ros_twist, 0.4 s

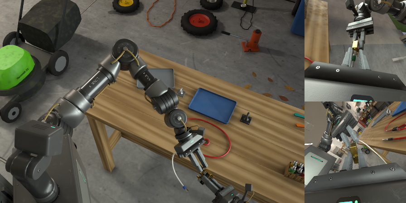R 562 5 969, -42 91 0, 70 32 -64, 16. L 558 47 992, 27 -78 -57, -90 -41 15, 20. Camera 249 -362 2046, 17 58 -80, 96 -29 -1

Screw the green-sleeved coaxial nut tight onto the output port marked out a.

right_twist: {linear: {x: 0.000, y: 0.000, z: 0.000}, angular: {x: 0.00, y: 0.00, z: 0.00}}
right_gripper: {position: 0.000}
left_twist: {linear: {x: 0.013, y: 0.006, z: -0.011}, angular: {x: -0.90, y: 2.01, z: -0.01}}
left_gripper: {position: 0.020}
